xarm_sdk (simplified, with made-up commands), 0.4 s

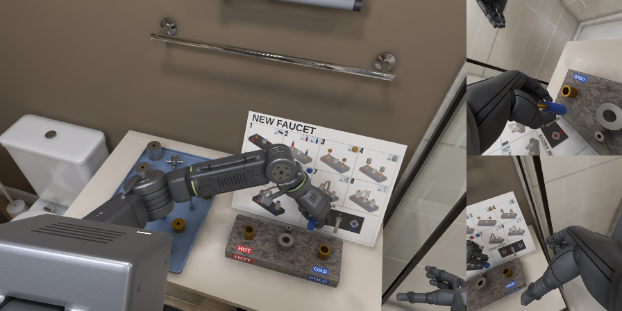R 487 -277 262, 16 74 -66, 92 -36 -18, 81, tips 13 -10 103, 18 89 104, 3 90 105, -11 90 102, -24 88 86. L 582 -44 153, 28 -2 -96, 7 100 0, 12, tips 13 -26 104, 20 -51 105, 5 -50 105, -9 -36 47, -18 -35 43. Base. Camera 69 -142 885, 58 38 -72, 56 -83 1
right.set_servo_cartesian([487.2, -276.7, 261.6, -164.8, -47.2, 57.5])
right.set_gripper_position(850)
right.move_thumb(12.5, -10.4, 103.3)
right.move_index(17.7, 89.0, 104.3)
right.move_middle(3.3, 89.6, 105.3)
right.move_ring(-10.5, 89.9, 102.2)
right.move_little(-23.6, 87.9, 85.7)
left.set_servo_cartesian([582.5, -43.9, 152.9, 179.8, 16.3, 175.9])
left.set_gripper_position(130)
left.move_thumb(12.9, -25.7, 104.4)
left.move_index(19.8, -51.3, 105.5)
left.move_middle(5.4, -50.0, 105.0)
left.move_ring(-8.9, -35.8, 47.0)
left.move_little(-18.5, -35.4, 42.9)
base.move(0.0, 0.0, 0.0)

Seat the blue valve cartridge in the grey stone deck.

right.set_servo_cartesian([487.2, -276.8, 261.5, -164.8, -47.2, 57.6])
left.set_servo_cartesian([573.1, -98.5, 120.2, 179.8, 16.6, 172.3])
left.set_gripper_position(1)
left.move_thumb(14.9, -43.2, 98.4)
left.move_index(18.4, -40.9, 102.1)
left.move_middle(4.4, -43.5, 102.0)
left.move_ring(-8.6, -35.6, 47.1)
left.move_little(-18.0, -35.0, 42.9)
